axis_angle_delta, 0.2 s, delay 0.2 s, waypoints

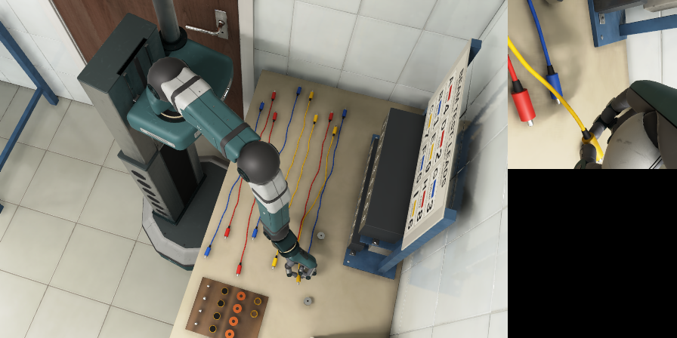R 573 -209 866, 11 -57 -81, 92 37 -13, 2, tips 18 34 106, 19 57 108, 7 44 63. Base. Camera 575 -499 2420, -18 33 -93, 88 47 -1

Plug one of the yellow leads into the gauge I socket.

position: -0.6 5.4 0.9; rotation: -0.34 0.45 0.83 23.2; gripper: 0.0; thumb: 0.0 0.7 -0.3; index: 0.2 -0.8 -0.5; middle: 0.0 -0.1 0.0
base: 0.0 0.0 -0.1
